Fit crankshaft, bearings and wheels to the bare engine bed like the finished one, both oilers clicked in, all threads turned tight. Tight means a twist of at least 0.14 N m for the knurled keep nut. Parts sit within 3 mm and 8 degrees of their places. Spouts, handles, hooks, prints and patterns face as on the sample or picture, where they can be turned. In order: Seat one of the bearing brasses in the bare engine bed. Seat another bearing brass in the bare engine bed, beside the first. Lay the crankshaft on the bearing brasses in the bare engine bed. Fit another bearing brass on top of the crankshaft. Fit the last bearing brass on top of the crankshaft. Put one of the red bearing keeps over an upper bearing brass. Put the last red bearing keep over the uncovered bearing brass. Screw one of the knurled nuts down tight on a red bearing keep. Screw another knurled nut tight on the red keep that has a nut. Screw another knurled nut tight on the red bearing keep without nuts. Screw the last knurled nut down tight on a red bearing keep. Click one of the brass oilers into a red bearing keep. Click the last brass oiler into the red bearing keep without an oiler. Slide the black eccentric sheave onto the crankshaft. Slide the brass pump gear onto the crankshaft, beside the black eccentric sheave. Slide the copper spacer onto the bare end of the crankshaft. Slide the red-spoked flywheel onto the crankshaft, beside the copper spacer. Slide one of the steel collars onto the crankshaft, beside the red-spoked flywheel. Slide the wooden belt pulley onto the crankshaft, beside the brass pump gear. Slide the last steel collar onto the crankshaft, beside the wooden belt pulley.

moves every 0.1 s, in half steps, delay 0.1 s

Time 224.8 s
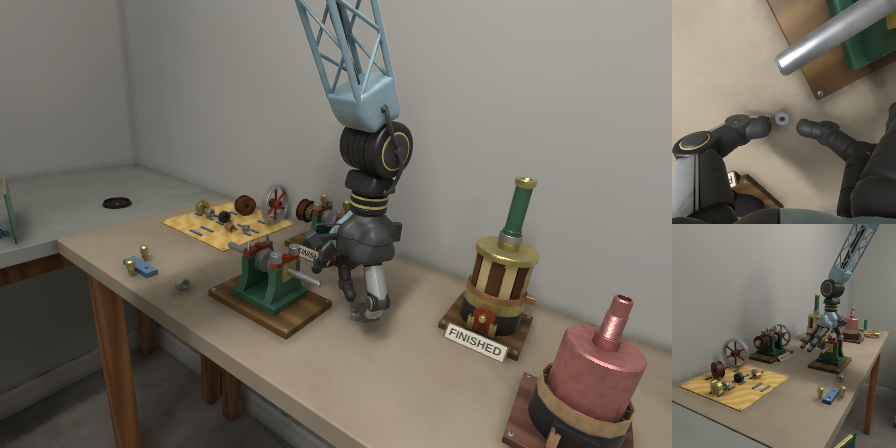C521 R517593391500600500464500593028t500473658i530625657m500525660r470624657e467427352

R500508500
R500504500t500504500m500495500
Rm500495500
R500502500t500503500m500495500
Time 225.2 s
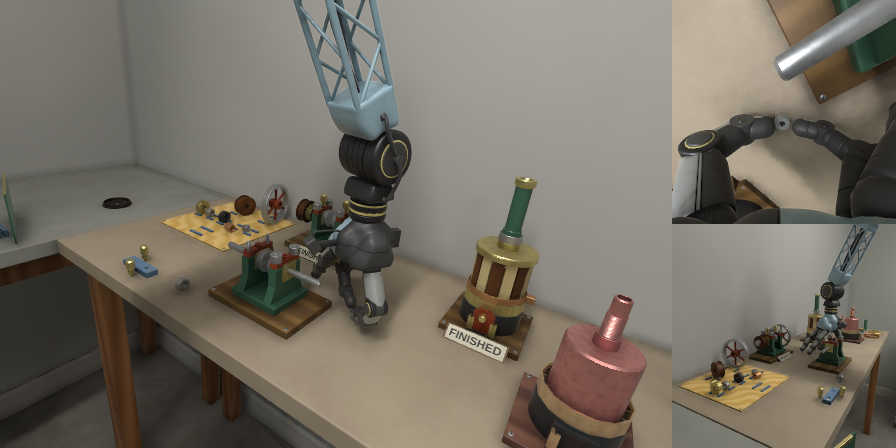C521 R517595391500600500464500593019t500478658i530625657m500520660r470624657e468429353

Rt500503500m500495500
Rt500504500m500495500
Rt500499500m500499500
Rt500501499i500498502m500497498r500499501
Rt500503497i500494505m500494496r500494505
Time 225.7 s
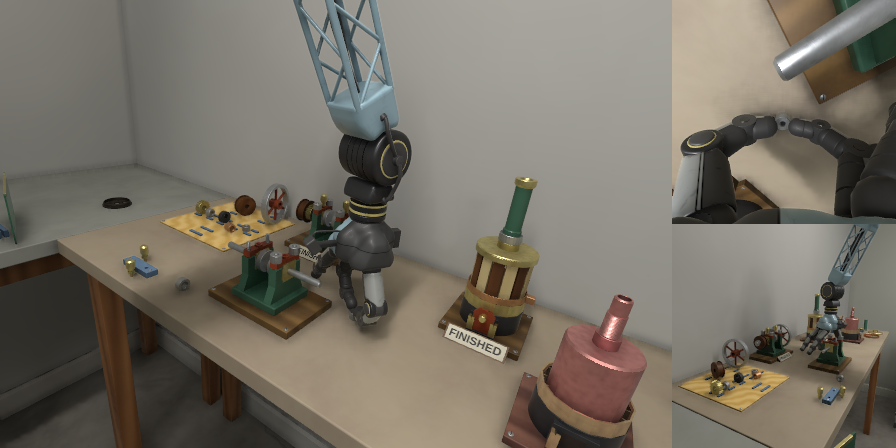C521 R517595391500600500464500593012t500480658i530625657m500515661r470624657e468429353

Rt500502498i500493506m500496497r500493506
Rt500504498i500492506m500494497r500492506
Ri500492506m500493497r500492506
Rt500505498i500492506r500492506
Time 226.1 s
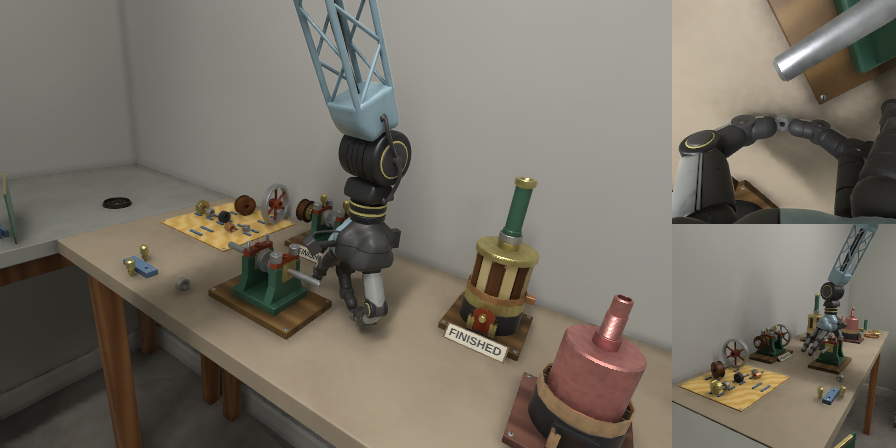C521 R517596391500600500464500593012t500479658i530618662m500515660r470618663e468429353

Ri500492505m500492497r500492505
R500498500i500492505r500492505
R500496500i500492505r500492505
R500494500i500492505r500492505
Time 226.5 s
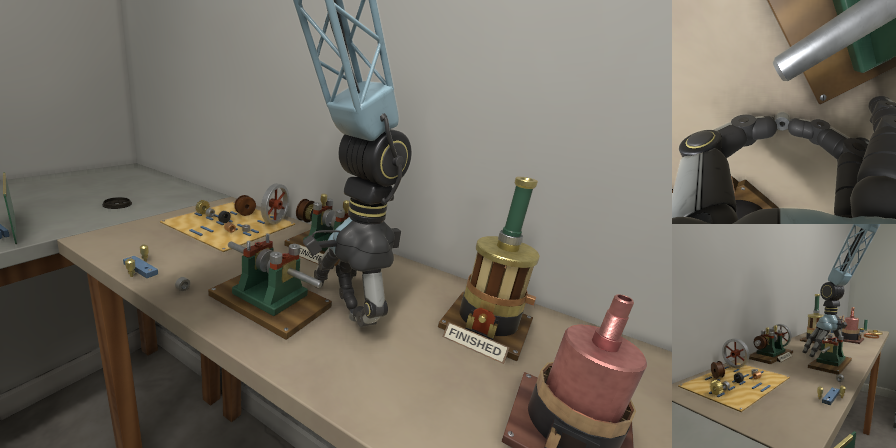C521 R517595391500600500464500593012t500479658i530608669m500515660r470608669e468429353

R500492500i500492504m500493496r500492504
R500484500i500493504r500493504
R500468500i500494503r500494503
R500448500
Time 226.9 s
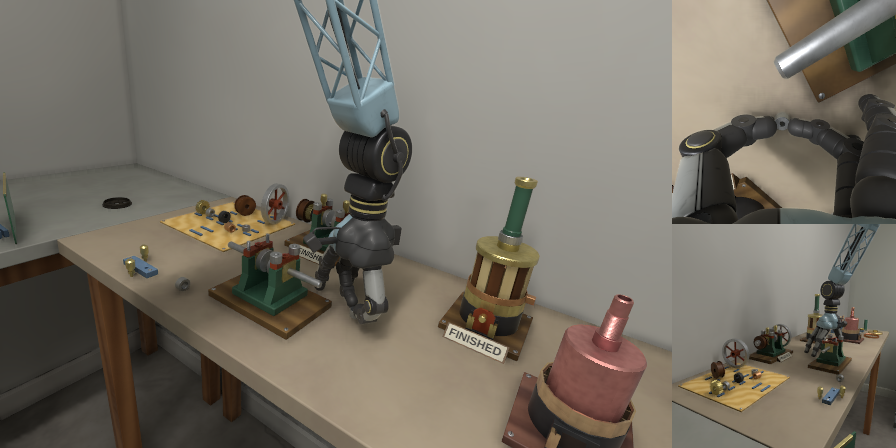C521 R517594391500600500464500593012t500479658i530599674m500515660r470599674e467428352

R499424498
R498406501500494500500
R494398501500478500500
R483404507500458500500
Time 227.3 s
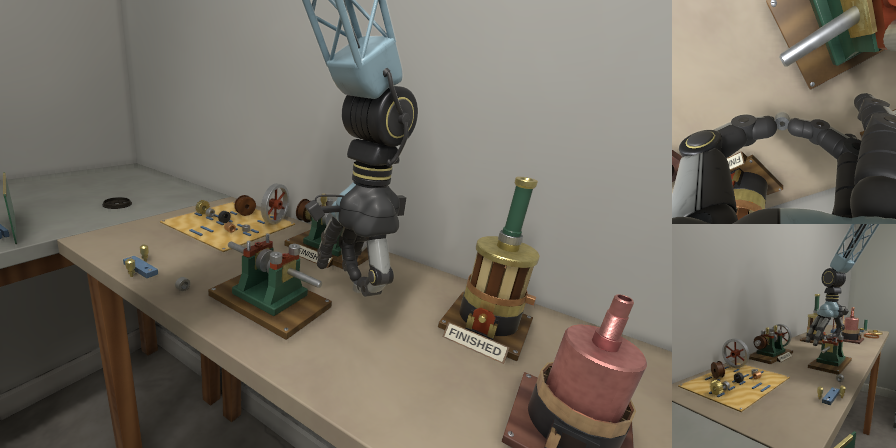C521 R517578391500600500462500593012t500479658i530595676m500515660r470595676e460419346

R466416514498434501500
R451432519498416501500e463462465
R442450522498410501500e468470470
R438464524500410500500e476476472
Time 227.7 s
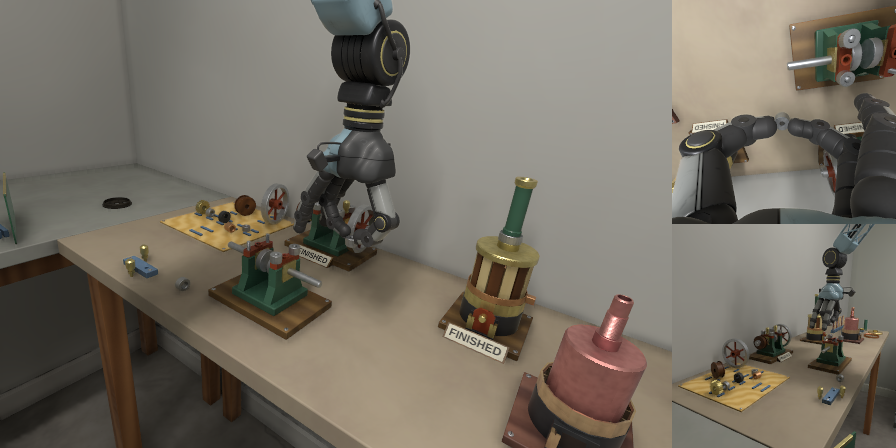C521 R511560394500600500425500566012t500479658i530595676m500515660r470595676e452409337

R438474524500410500500e482480475
R435480526500410500500e487486480
R435488526497410499500
R432496525497410499500
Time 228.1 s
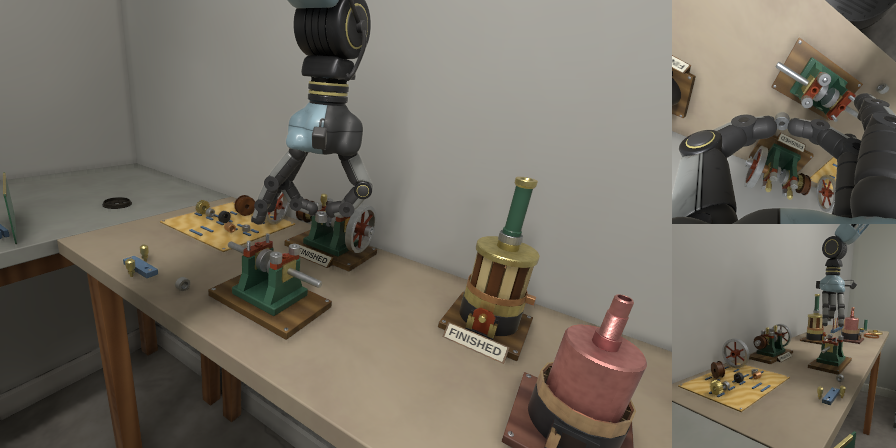C521 R497554399501600500400501504012t500479658i530595676m500515660r470595676e447404332

R431506528500410500500
R433518527501414502500
R442536522498422501500
R455546517498434501500
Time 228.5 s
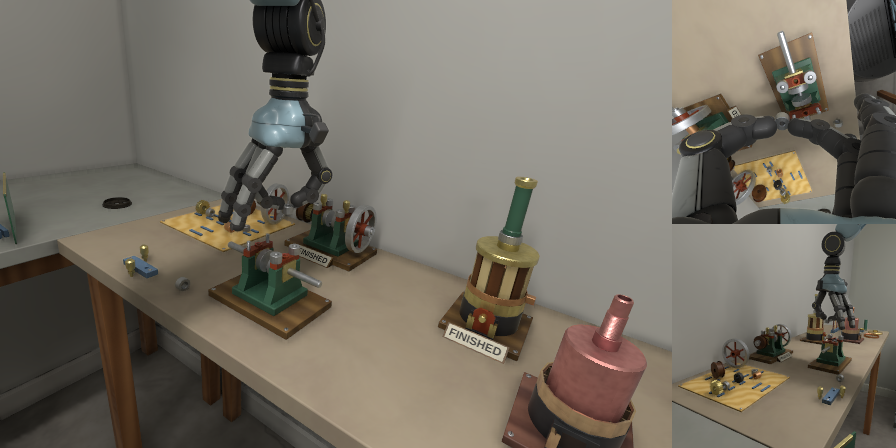C521 R484554404502600500415502447012t500479658i530595676m500515660r470595676e447404331

R474544512500454500500
R488532504501472502500
R496516500
hold
